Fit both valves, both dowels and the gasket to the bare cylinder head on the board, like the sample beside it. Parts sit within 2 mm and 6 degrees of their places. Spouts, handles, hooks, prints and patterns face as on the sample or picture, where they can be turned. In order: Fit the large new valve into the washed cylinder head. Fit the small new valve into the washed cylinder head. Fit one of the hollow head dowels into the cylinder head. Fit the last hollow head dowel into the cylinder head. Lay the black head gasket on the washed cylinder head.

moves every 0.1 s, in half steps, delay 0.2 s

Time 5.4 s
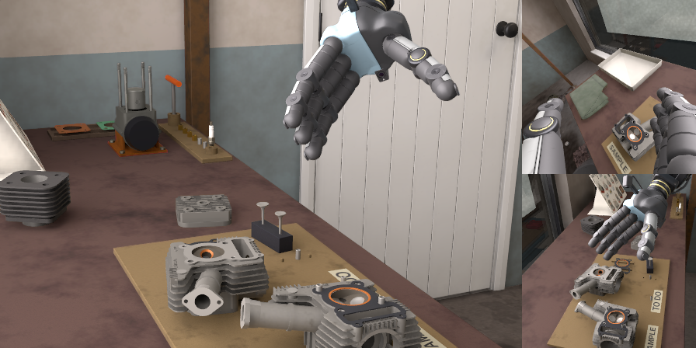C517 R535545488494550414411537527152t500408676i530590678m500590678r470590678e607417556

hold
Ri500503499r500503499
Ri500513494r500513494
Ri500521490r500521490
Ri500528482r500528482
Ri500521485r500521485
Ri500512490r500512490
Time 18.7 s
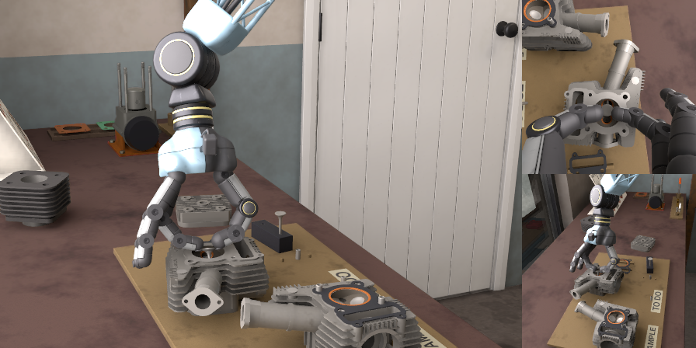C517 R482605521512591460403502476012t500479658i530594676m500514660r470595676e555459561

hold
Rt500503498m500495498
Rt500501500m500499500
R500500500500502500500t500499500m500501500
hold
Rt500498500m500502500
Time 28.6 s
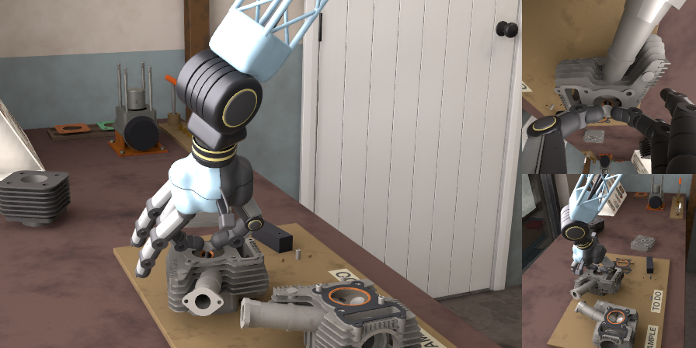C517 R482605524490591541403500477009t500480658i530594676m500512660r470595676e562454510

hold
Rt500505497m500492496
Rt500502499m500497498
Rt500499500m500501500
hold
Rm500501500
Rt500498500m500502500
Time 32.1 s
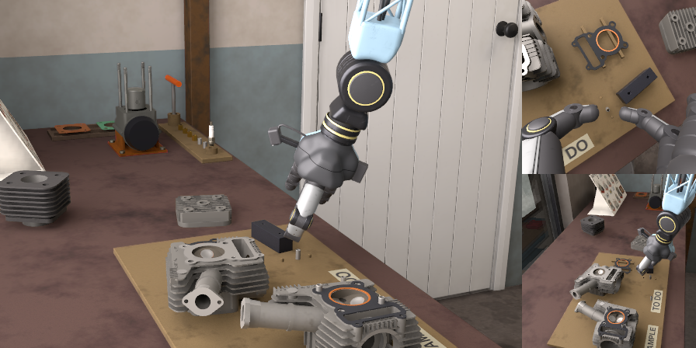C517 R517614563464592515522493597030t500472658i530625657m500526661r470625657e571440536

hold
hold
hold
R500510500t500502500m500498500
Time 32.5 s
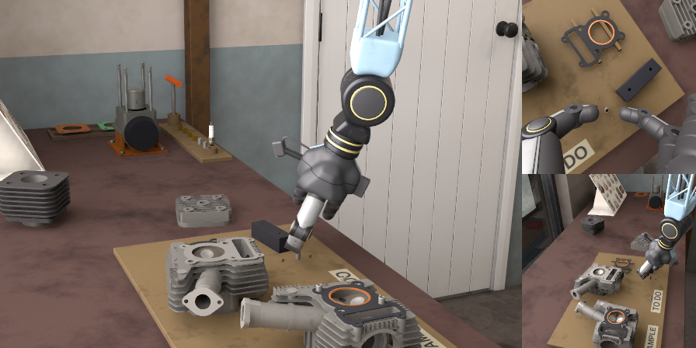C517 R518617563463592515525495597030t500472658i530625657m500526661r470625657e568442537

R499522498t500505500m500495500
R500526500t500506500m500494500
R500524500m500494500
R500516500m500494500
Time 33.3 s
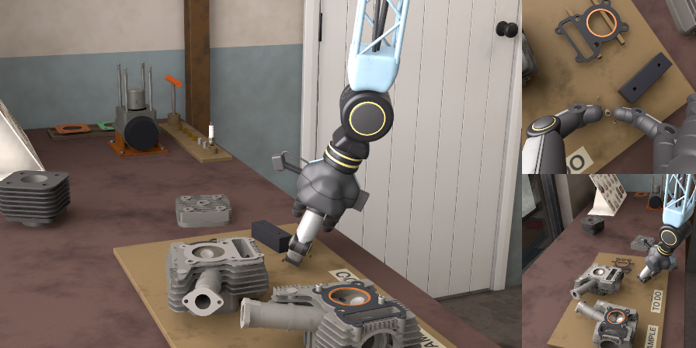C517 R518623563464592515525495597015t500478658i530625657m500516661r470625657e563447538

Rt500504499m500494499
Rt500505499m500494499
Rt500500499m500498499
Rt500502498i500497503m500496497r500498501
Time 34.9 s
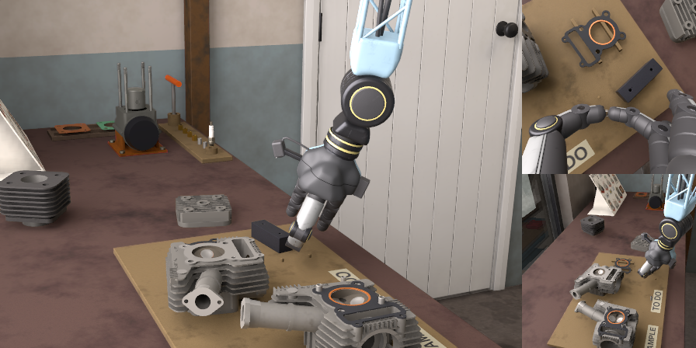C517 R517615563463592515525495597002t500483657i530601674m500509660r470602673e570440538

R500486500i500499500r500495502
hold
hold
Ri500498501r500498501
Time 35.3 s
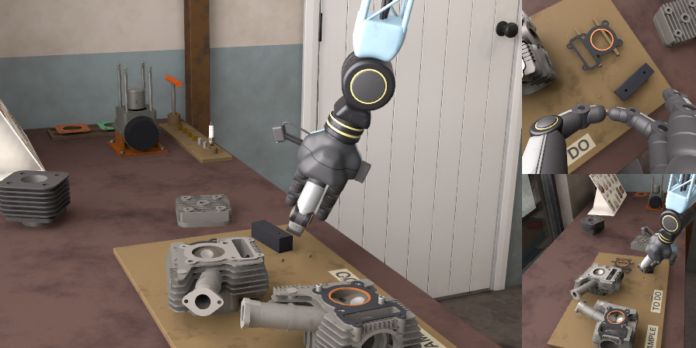C517 R518611563464592515525495597002t500483658i530598675m500509660r470596676e573437538

R497498499
R488486487
R474474472
R457464452
R444458441500500500500
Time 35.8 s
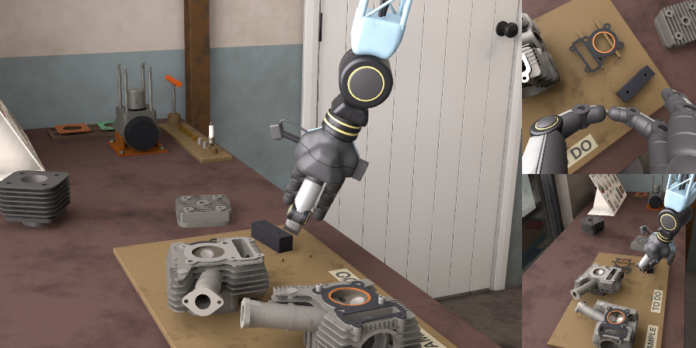C517 R515608560463592514525495597002t500483658i530596676m500509660r470594677e575436535

R437456433498500501500
R433458430
R432466428499500503500
R433476430
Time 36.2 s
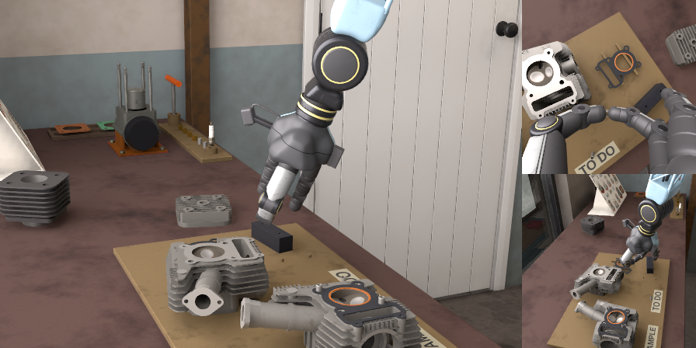C517 R503600548463592513525496597002t500483658i530596676m500509660r470594677e579434526

R444492441
R459508456
R478522477499498503500
R493526492
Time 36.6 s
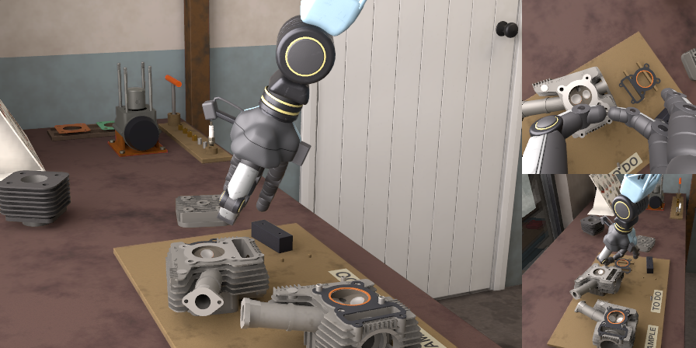C517 R490597535463592513525496597002t500483658i530596676m500509660r470594677e580436514

R501518502498500501500
R501506502
hold
hold
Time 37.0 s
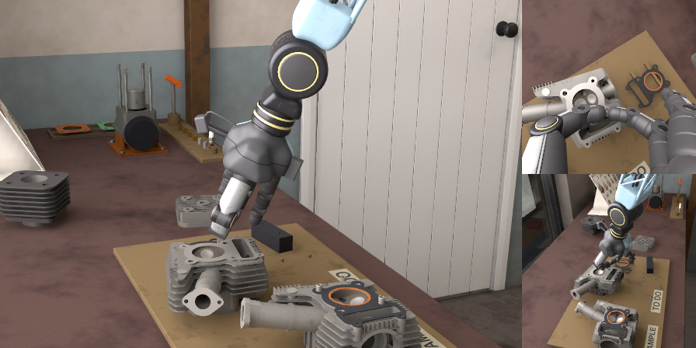C517 R488601533462592512525497597002t500483658i530596676m500509660r470594677e576440512

R500502500
R499506498
R499510498
R499510498
R500508500
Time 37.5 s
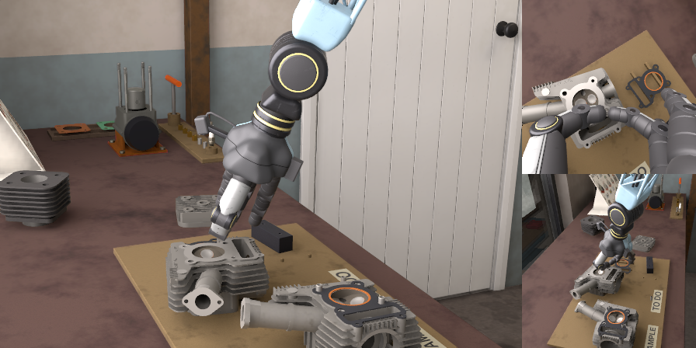C517 R488601532462592512525497597002t500483658i530596676m500509660r470594677e575440512

R501506502
R501506502
R500504500
R500502500
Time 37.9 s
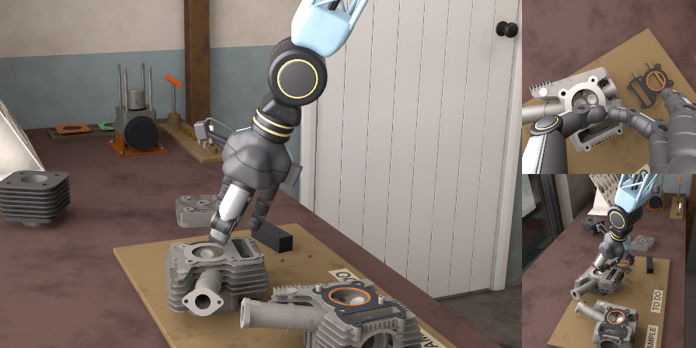C517 R488603532462592512525497597002t500483658i530596676m500509660r470594677e574442512

R500502500
hold
R500502500
R500502500
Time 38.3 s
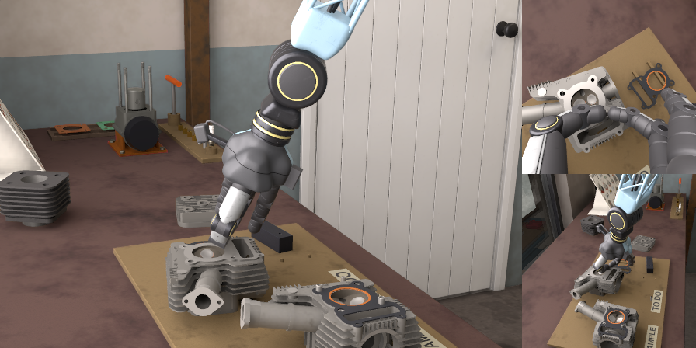C517 R488604532462592512525497597002t500483658i530596676m500509660r470594677e573442512

R500504500
R500500500
hold
hold
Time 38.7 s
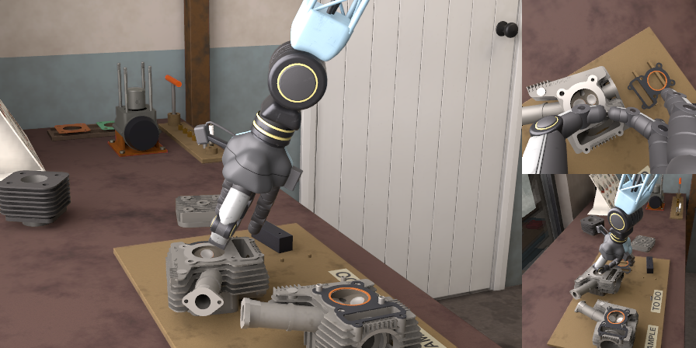C517 R488605532462592512525497597002t500483658i530596676m500509660r470594677e573442512

hold
hold
hold
Rt500504498m500492496
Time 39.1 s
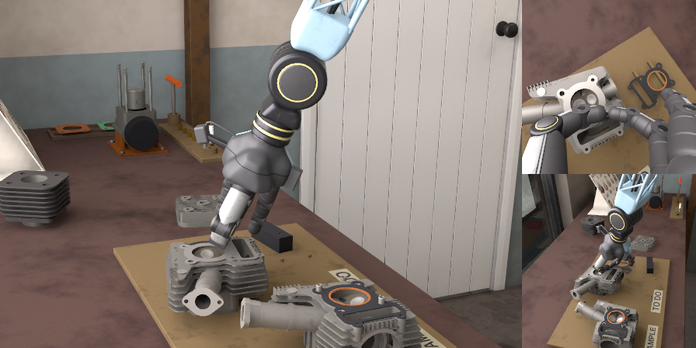C517 R488604532462592512525497597002t500483658i530596676m500509660r470594677e573442512

Rt500501500m500498499
Rt500499500m500501500
hold
Rt500499499
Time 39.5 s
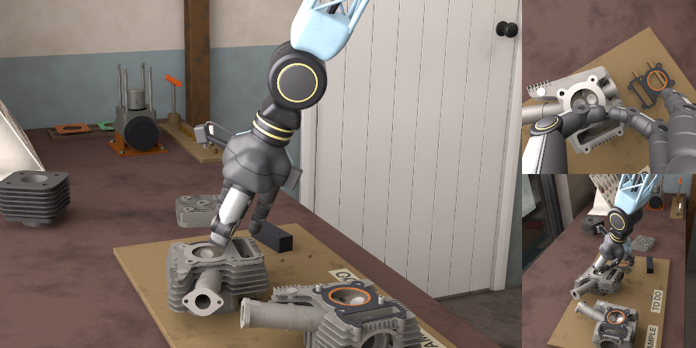C517 R488604532462592512525497597003t500483658i530596676m500510660r470594677e573442512

Rt500499499m500501499
Rt500496499m500503499
Rt500494500i500511494m500509499r500511494
Ri500517490m500508500r500519490
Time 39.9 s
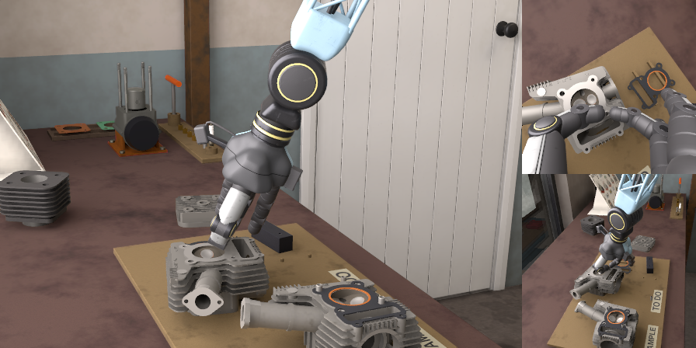C517 R488604532462592512525497597007t500481658i530596676m500511660r470594677e573442512

Rt500498501i500521487r500524485
R501494502499502496500t500501501i500516489m500502501
R501488502497502493500t500503500i500513490r500510492
R500486504494500485500i500508493r500508493
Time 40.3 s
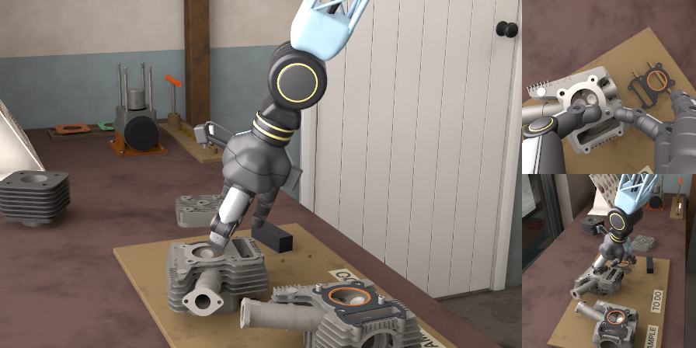C517 R488604532462592512525497597019t500476658i530614666m500519660r470614666e574442512

R501486508492498475500
R501488514489498468500i500503497
R506492519489500466500r500502498
R505498517491500471500
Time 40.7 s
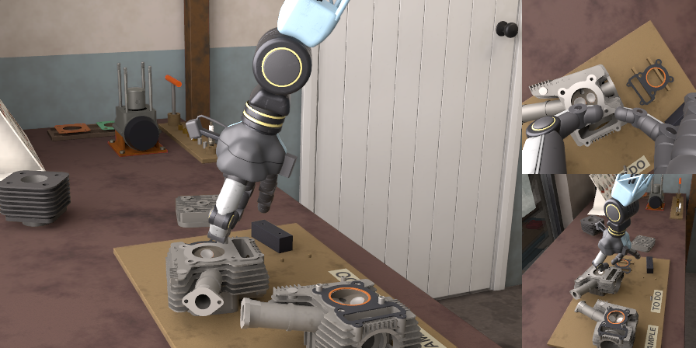C517 R489601533475597508525498597017t500479658i530623658m500519660r470623658e572441521

R503502512493500481500
R502504506496500491500
R501506502
R499506498
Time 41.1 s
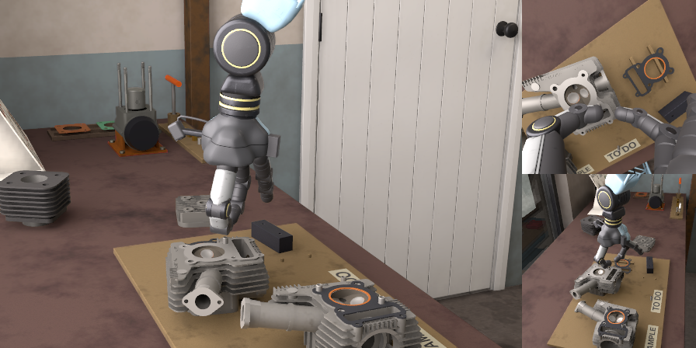C517 R490601536493600502525500597017t500479658i530625657m500519660r470624657e568443527

R500504500
hold
hold
hold
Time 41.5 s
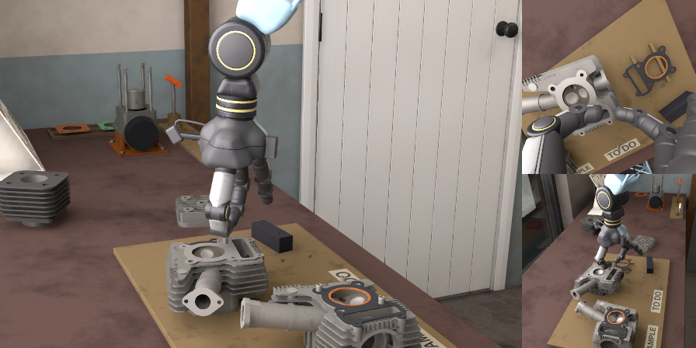C517 R490602536493600502525500597017t500479658i530625657m500519660r470624657e568444527

R499504498
R500506500
R500504500
hold
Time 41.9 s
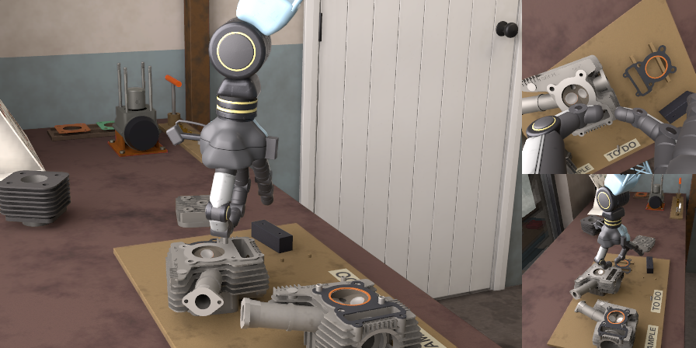C517 R490603536493600502525500597017t500479658i530625657m500519660r470624657e567444527

hold
R502484499t500496500m500503500
R509468501500498500500t500493500m500506500
R535468501500494504500m500506500
R562480499499488507500
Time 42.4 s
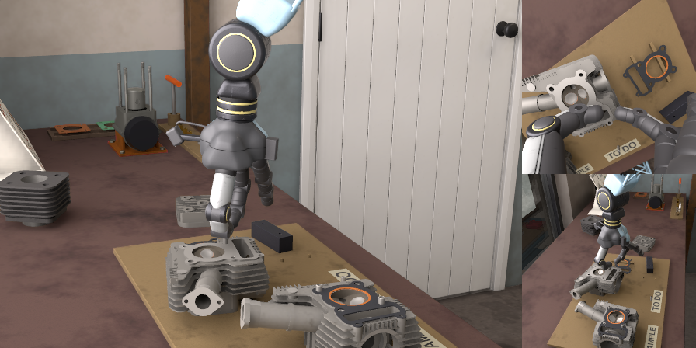C517 R490601536493600502524500597019t500478658i530625657m500520660r470624657e569442527

R584496499500480511500
R591508500500472517500
R592518500500466522500
R589522501501462523500
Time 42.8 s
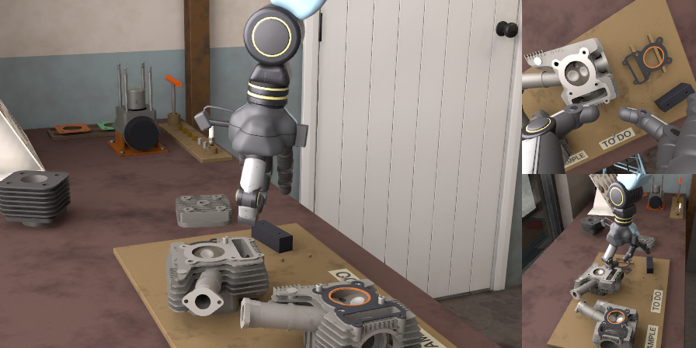C517 R504598536486599501513501599029t500473657i530625657m500525660r470624657e580433532

R584532501503464523500
R581540498504468522500
R572552497503474518500e467524537
R558560499501480514500e449540523
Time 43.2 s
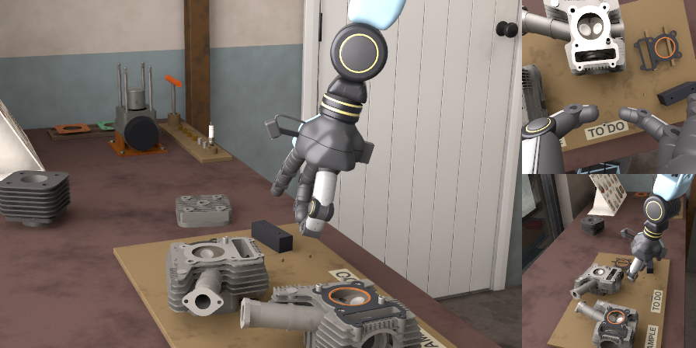C517 R523604536469595497485499599030t500472658i530625657m500525660r470624657e583430544

R534556499501488508500e447544513
R514542499
R504522500
R501506502500500500500
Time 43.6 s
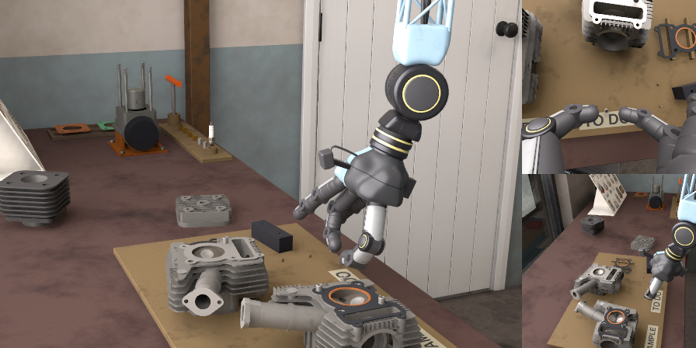C517 R533614535461592494473495596030t500472658i530625657m500525660r470624657e575436547

hold
hold
R500512500t500503500m500498499
R503522501t500506500m500495499
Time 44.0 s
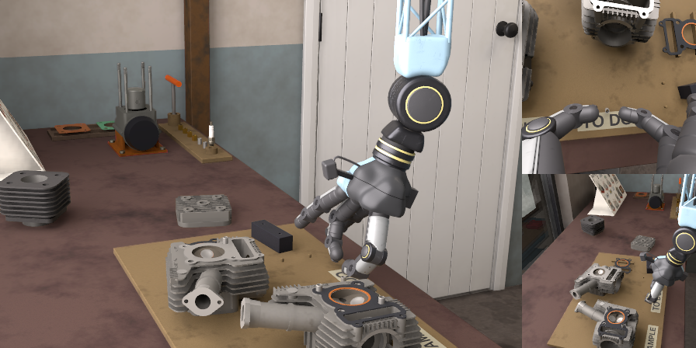C517 R533617535461592494473495596030t500472658i530625657m500525660r470624657e572439547

R503526501m500495500
R501524502m500495500
R500518500t500503500m500495500
R500510500m500495500
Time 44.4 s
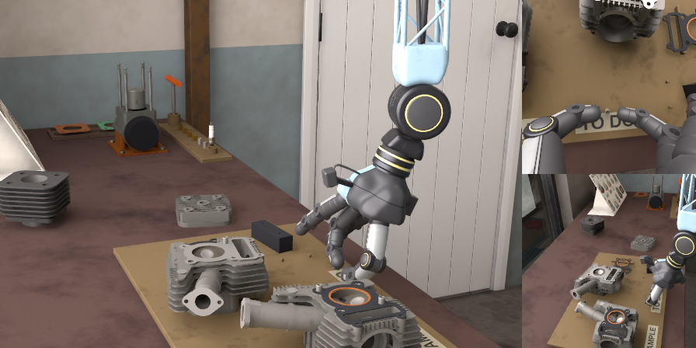C517 R534621536461592494473495596021t500477658i530625657m500521660r470624657e567443548

Rt500503500m500495500
Rt500503500m500495500
R500500500t500504500m500495500
Rt500504500m500495500
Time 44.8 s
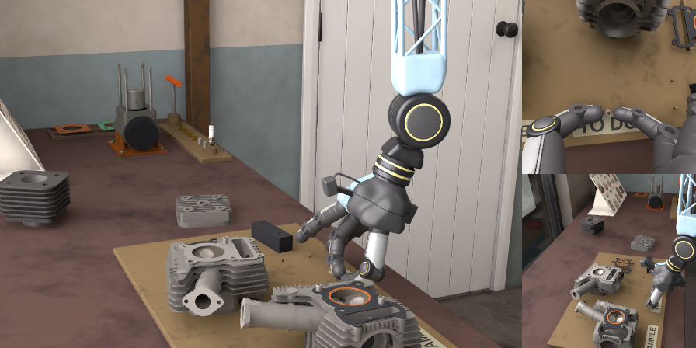C517 R534623536461592494473495596014t500479658i530625657m500516660r470624657e566445548

Rt500504500m500495500
Rt500504500m500495500
Rt500500499i500499501m500498499r500500501
Rt500502498i500495504m500496497r500497503
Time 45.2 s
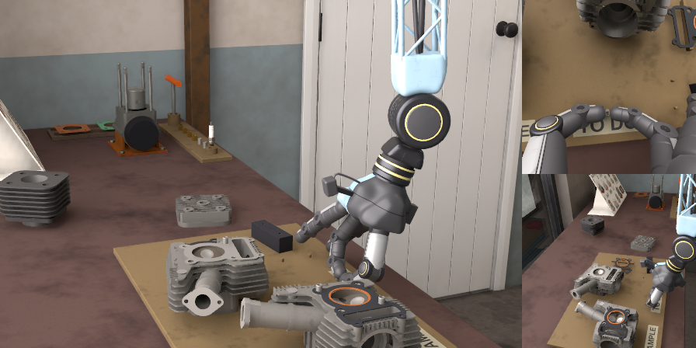C517 R534623536461592494473495596005t500483658i530625657m500511660r470624657e566445548

Rt500502497i500493506m500495496r500493506
Rt500505498i500492506m500494497r500493506
Rt500504498i500492506r500492506
Ri500492506r500492506
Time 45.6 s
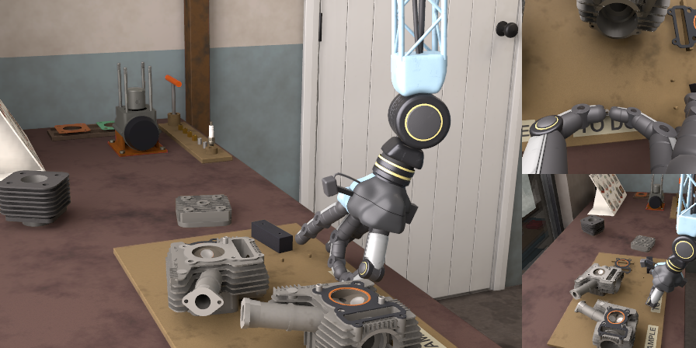C517 R534624536461592494473495596004t500483658i530621660m500510660r470622659e566445548

R497498499t500504498i500492505m500493497r500492506
R490484496t500506497i500492505m500490495r500492506
R480470493i500492505r500492505
R472458494t500505498i500492505m500493496r500492505
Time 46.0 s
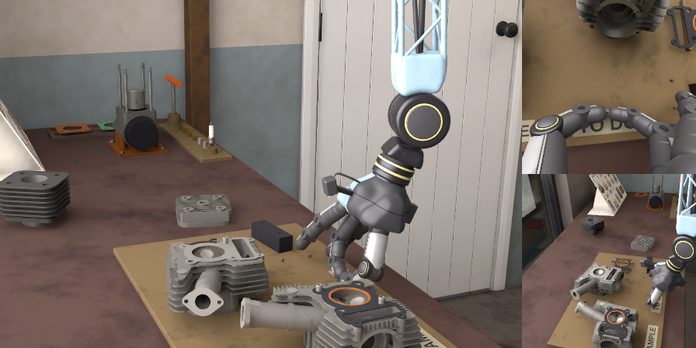C517 R533623536461592495473494596003t500483658i530612667m500510660r470616664e566444547

R467452494i500492504r500492505
R473458491t500504498i500492504m500495497r500492505
R480470493t500503499i500494503m500496498r500492504
R488484498i500498501r500496502
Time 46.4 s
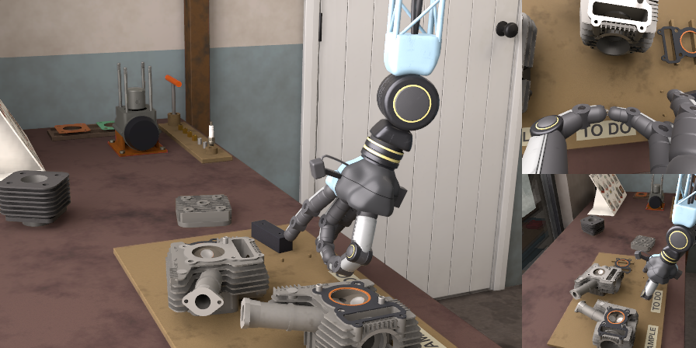C517 R528615534461592494473495596002t500484658i530602672m500509660r470606671e573438546

Ri500501500
hold
hold
R484490493500498500500
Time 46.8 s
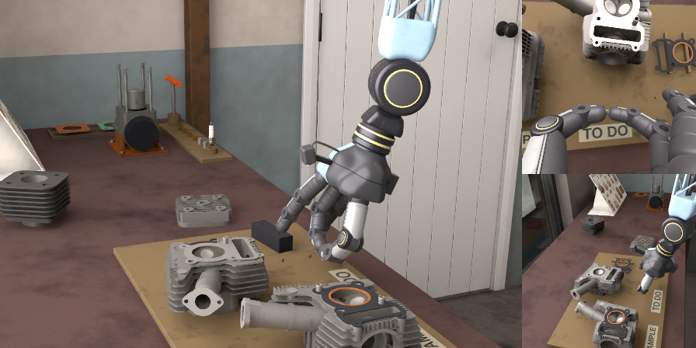C517 R525611534461592494473495596003t500483658i530598674m500510660r470599674e577435546

R464478486500494500500
R445468477499486498500
R432462471501480497500
R426462471501472497500m500495497
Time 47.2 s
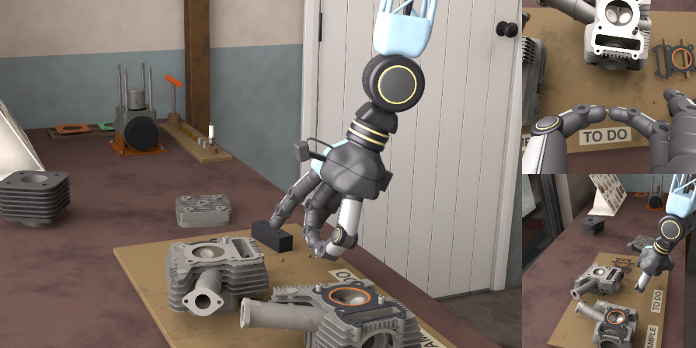C517 R520608531462592493470495595003t500483658i530599674m500510660r470600674e579433546

R428464471499464498500r500499500
R430468476498460501500t500504498i500498501m500494497r500498501
R430470476498460501500i500497501m500493497r500497501
R429474472498460501500t500505497m500492496r500497501
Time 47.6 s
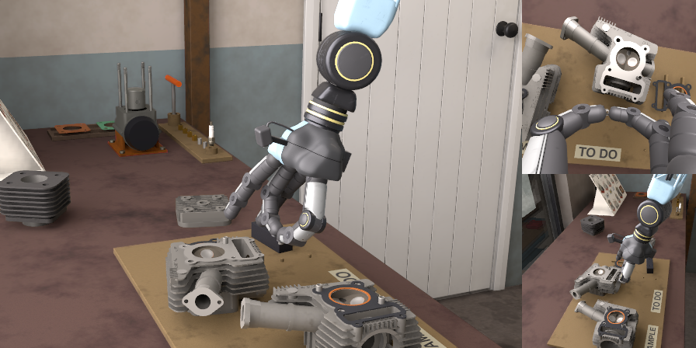C517 R505600525466593485449495586003t500483658i530599674m500510660r470599674e579434554

R426476471497462503500t500506497i500497501m500491495r500497501
R424482470497466503500m500490494
R423490468497472503500t500507496i500499501
R435510472497480503500e456552535
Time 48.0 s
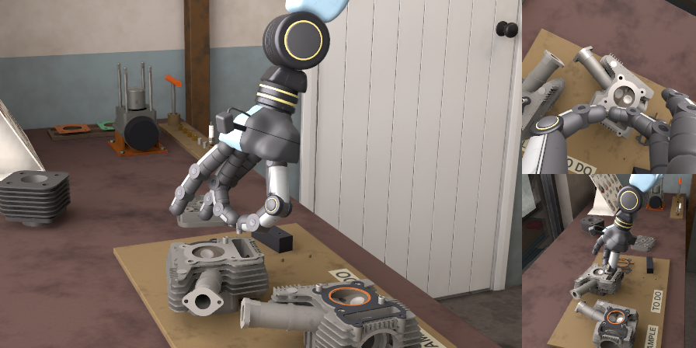C517 R489594519471592476426494567002t500484658i530596675m500509660r470595676e573441567

R452526483496488501500
R475532491
R492532497499498503500
R501518497t500506497i500499500m500491495r500499501
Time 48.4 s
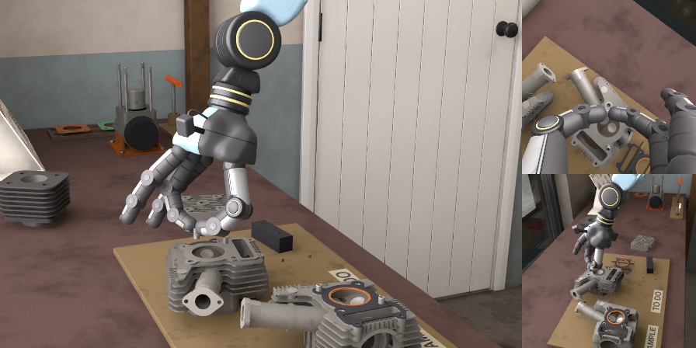C517 R476597514474592470418495557002t500484658i530595676m500509660r470595676e565451572

Rt500504498m500494497
Rt500503499i500501499m500495498r500501500
Ri500504498r500503499
R500502500r500504498
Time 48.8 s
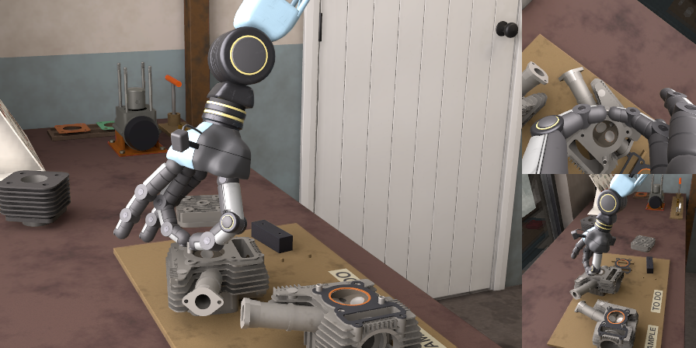C517 R476600514473591470418494556002t500484658i530594676m500509660r470595676e563452572

R501506502i500504498
R501510504
R501510502
R500508500
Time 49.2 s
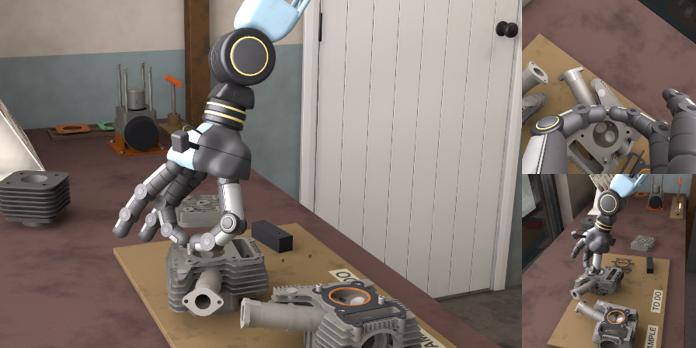C517 R476601514473591470418494556002t500484658i530598674m500509660r470598675e563452572

R500508500
R500506500
R500504500
R500504500i500501500r500501499
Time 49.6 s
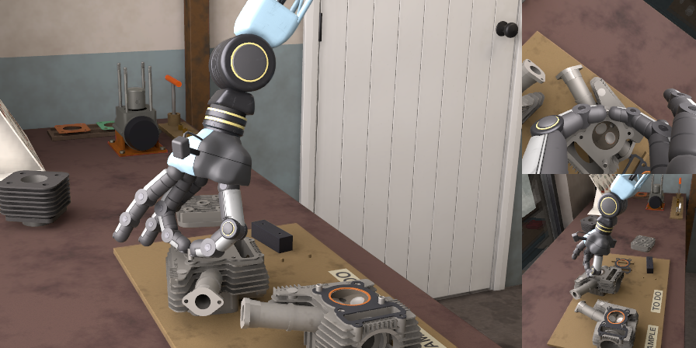C517 R476603514473592470418494556002t500484658i530599674m500509660r470599674e562454572

hold
R500502500
R500500500
hold
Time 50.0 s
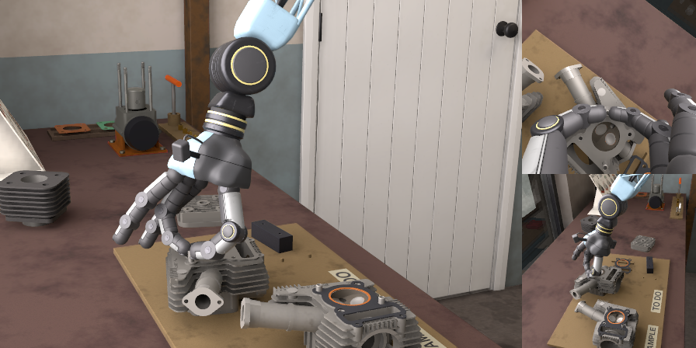C517 R476604514473591470418494556003t500484658i530600674m500510660r470599674e562454572

hold
hold
hold
hold
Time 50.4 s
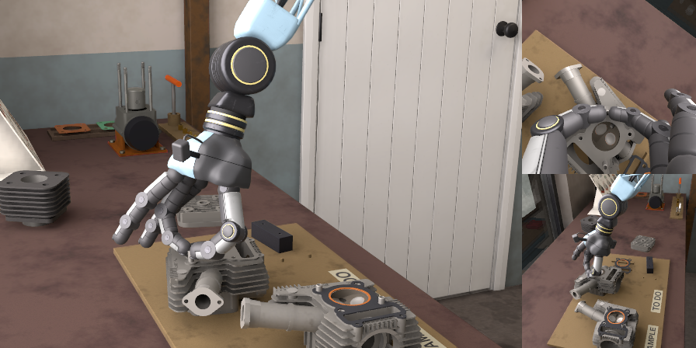C517 R476604514473591470418494556003t500484658i530600674m500510660r470600673e562454572

R503500501
R503502501499500498500
hold
hold
R498500501t500504498i500499501m500493496r500499501
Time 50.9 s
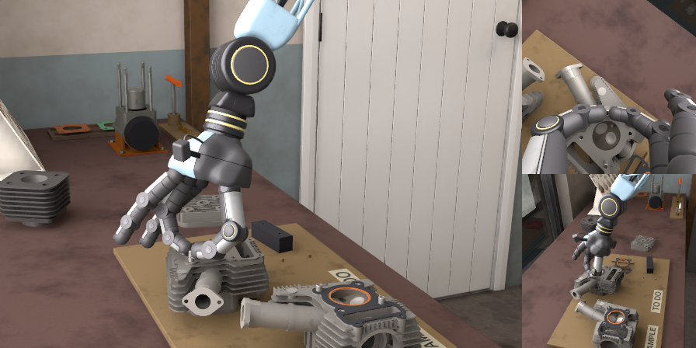C517 R476604514473592470418495556003t500484658i530600674m500510660r470600673e562454573

Rt500505498i500497501m500492496r500497502
R499502498i500496502m500492495r500496502
R500500496t500504498i500496502m500494496r500496502
Rt500503498i500499500m500495497r500499500
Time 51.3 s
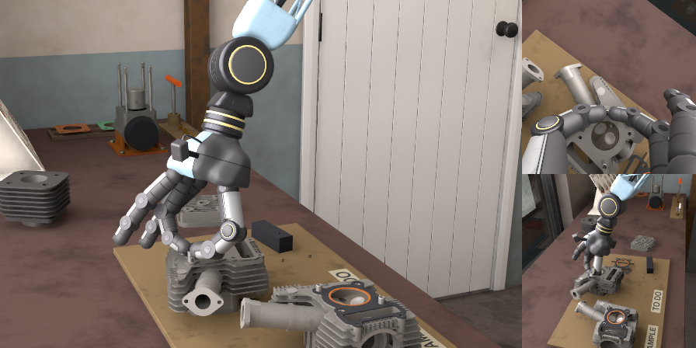C517 R476604514474592470418495556002t500484658i530598675m500509660r470598675e562454573

R502500499i500501499r500502499
R503500501i500503499
Ri500503499r500503499
hold
